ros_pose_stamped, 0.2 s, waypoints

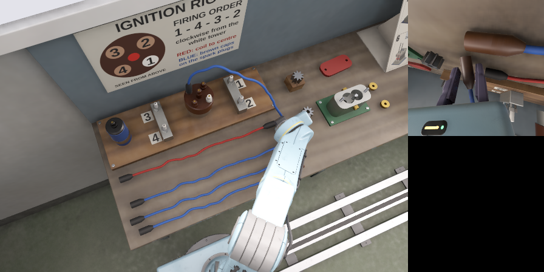R 424 -350 24, 39 -29 -87, -8 93 -35, 29. Base. Camera 190 44 939, 31 -15 -94, -38 -92 2
pose: {position: {x: 0.4243, y: -0.3498, z: 0.0237}, orientation: {x: -0.076, y: 0.965, z: -0.166, w: 0.188}}
gripper: {position: 0.0294}
base: {forward: 0.0000, left: 0.0000, turn_left: 0.000}

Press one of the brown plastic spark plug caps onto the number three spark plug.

pose: {position: {x: 0.4243, y: -0.3497, z: 0.0237}, orientation: {x: -0.076, y: 0.965, z: -0.166, w: 0.188}}
gripper: {position: 0.0004}
